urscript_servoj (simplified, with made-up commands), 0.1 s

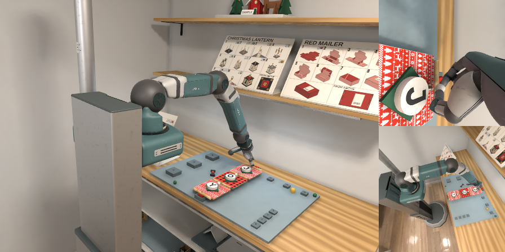R joints -1 80 66 -8 -49, 757 -5 935, 24 -45 -86, 78 61 -10, 3, tips 19 34 106, 18 59 108, 6 45 63. Torso joints 905. Base. Camera -484 -718 1582, 68 66 -30, 71 -70 5
servoj([-0.0146, 1.4008, 1.1576, -0.1447, -0.8529])
rq_move(246)
set_thumb([0.019, 0.034, 0.106])
set_index([0.018, 0.059, 0.108])
set_middle([0.006, 0.045, 0.063])
set_torso([0.905])
set_base([0.000, 0.000, 0.0000])

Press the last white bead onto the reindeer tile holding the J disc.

servoj([-0.0143, 1.4017, 1.1581, -0.1477, -0.8537])
rq_move(255)
set_thumb([0.018, 0.036, 0.105])
set_index([0.019, 0.055, 0.106])
set_base([0.000, 0.000, -0.0001])
